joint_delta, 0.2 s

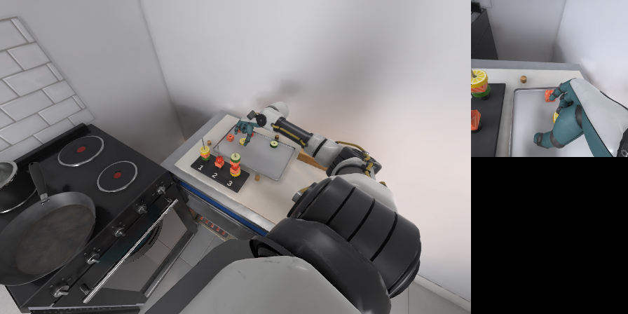R joints -1 58 92 70 -49 19, 467 -478 109, 9 39 -92, 97 -23 0, 46, tips 15 5 125, 15 88 125, 6 43 74, -10 40 66, -22 40 59. Torso joints 451. Base. Head -43 50. Camera 46 -59 689, 47 -43 -77, -68 -73 0

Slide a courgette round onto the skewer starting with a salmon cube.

R471560405660544357501t500500500m500500500r500500500l500500500 B500500500
